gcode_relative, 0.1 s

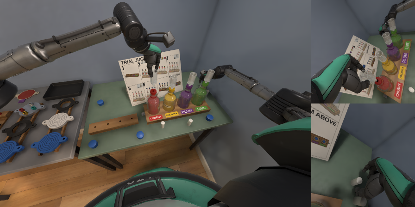R 601 -513 59, 0 0 -100, 98 -18 0, 33, tips 15 14 124, 15 80 125, 6 43 74, -10 40 66, -22 39 59. L 488 -114 306, 0 0 -100, -76 65 0, 16, tips 15 -25 124, 15 -66 126, 6 -45 63, -11 -43 56, -22 -42 51. Base. Head -14 48. Camera 102 -21 573, 61 -16 -78, -24 -97 1

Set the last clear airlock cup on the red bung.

T1 G91 G1 X0.0 Y0.0 Z0.0 A0.0 B0.0 C0.0 S33.3
T2 G91 G1 X-0.1 Y0.4 Z-1.3 A0.0 B0.0 C0.0 S0.7
